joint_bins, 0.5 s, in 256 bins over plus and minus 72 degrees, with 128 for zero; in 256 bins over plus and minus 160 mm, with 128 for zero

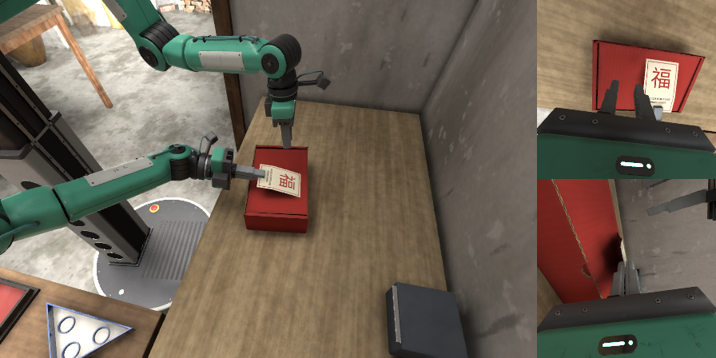R joints 1 14 -52 83 -82 -50 14, 528 -67 109, 99 -1 -17, 17 0 99, 0. L joints 23 -5 -26 79 11 -93 25, 594 16 155, 10 -14 -99, -5 -99 13, 25. Torso joints 903. Base. Camera 596 -500 633, -7 62 -78, 100 7 -3

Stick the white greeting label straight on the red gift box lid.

127 127 130 128 137 131 120 0 136 117 111 104 120 133 147 58 129 128 128 128
